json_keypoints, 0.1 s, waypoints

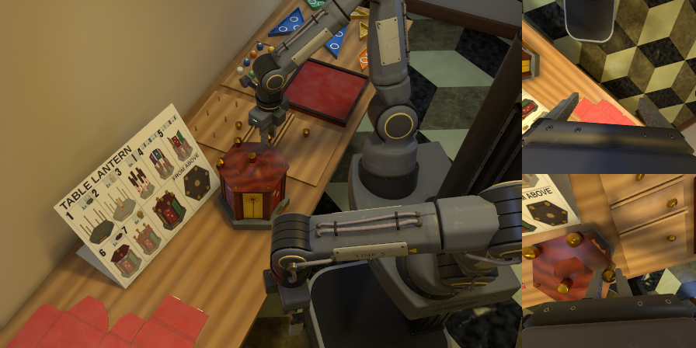R 363 -288 1022, 0 0 -100, -78 -62 0, 23. L 435 222 1124, 0 0 -100, 0 100 0, 110. Base. Camera 556 573 1987, -12 -60 -79, -98 20 0
{"right": {"points": [363.2, -288.2, 1141.6, 379.9, -275.2, 1021.5, 346.4, -301.6, 1021.6]}, "left": {"points": [435.2, 221.9, 1243.7, 434.9, 286.9, 1123.7, 435.0, 156.9, 1123.7]}, "base": [0.0, 0.0, 0.000]}

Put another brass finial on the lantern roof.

{"right": {"points": [363.5, -288.2, 1134.4, 368.8, -279.9, 1014.4, 358.0, -296.7, 1014.4]}, "left": {"points": [434.6, 221.9, 1243.9, 434.5, 286.9, 1123.9, 434.5, 156.9, 1123.9]}, "base": [0.0, 0.1, 0.000]}
